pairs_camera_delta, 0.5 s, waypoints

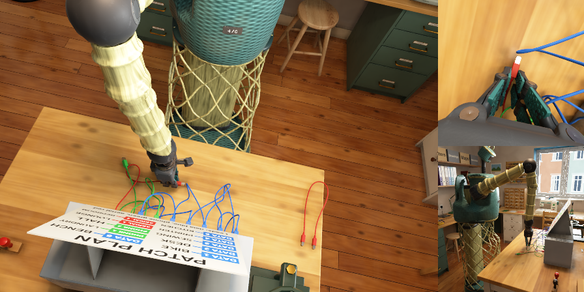R -168 121 1187, -1 49 87, -13 87 -48, 12. Base. Camera 1146, 12 -49 -86

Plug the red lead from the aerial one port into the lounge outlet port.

position x=-7 y=-65 z=-47 rotation rx=+18.0 ry=+17.5 rz=+17.8 grip=-11 | base forward=+0 left=+0 turn_left=+0.0
